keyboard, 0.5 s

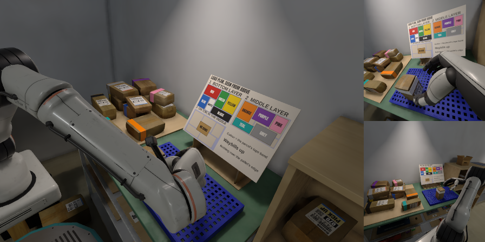R -14 445 478, -48 64 60, 78 0 63, 96, tips 21 8 177, 30 125 178, 5 125 178, -18 126 172, -39 128 155. Base. Camera 625, 4 51 86, 100 -8 0

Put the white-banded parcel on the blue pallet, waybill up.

> a42 f57 w52 x1
